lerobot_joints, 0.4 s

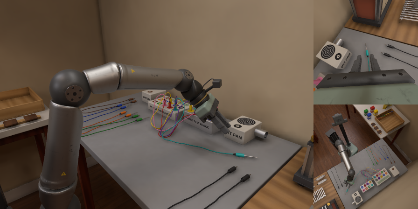R joints 30 8 6 94 -42 54 -107, 496 -337 109, 20 -66 -72, -97 -21 -8, 26. Torso joints 268. Base. Camera -184 -533 469, 76 54 -37, 57 -82 -3
{"j1.pos": 29.7, "j2.pos": 8.5, "j3.pos": 5.7, "j4.pos": 93.7, "j5.pos": -41.6, "j6.pos": 53.8, "j7.pos": -106.6, "grip.pos": 23, "t1.pos": 267.8, "forward.pos": 0.0, "left.pos": 0.0, "turn_left.pos": 0.0}

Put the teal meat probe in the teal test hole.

{"j1.pos": 33.7, "j2.pos": 10.4, "j3.pos": 9.7, "j4.pos": 98.6, "j5.pos": -46.9, "j6.pos": 49.2, "j7.pos": -106.0, "grip.pos": 23, "t1.pos": 267.5, "forward.pos": 0.0, "left.pos": 0.1, "turn_left.pos": 0.0}
